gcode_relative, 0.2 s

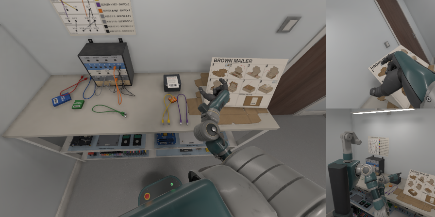R 394 -374 271, 96 -24 -14, -16 -90 40, 53, tips 15 0 125, 15 93 125, 7 44 74, -10 40 66, -22 39 60. Base. Camera 117 -31 633, 54 -21 -82, -37 -93 0

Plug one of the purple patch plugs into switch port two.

G91 G1 X3.0 Y8.1 Z-2.9 A-3.7 B1.6 C6.7 S53.0
